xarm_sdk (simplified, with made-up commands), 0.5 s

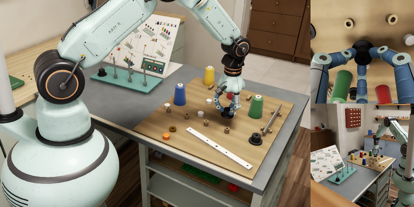R 483 -301 78, 1 -1 -100, 58 82 0, 24, tips 0 -19 146, 18 11 146, -17 9 146. Base. Camera -457 -629 707, 69 49 -53, 57 -82 -2
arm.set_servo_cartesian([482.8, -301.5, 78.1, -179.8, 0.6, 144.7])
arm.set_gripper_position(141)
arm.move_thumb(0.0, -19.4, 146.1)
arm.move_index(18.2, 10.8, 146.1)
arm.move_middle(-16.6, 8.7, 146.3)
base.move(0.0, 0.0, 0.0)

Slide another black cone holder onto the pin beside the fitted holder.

arm.set_servo_cartesian([495.5, -170.9, 136.3, -179.7, 0.4, 144.8])
arm.set_gripper_position(54)
arm.move_thumb(0.0, -7.7, 141.4)
arm.move_index(3.2, 2.2, 138.4)
arm.move_middle(0.3, 0.7, 137.3)
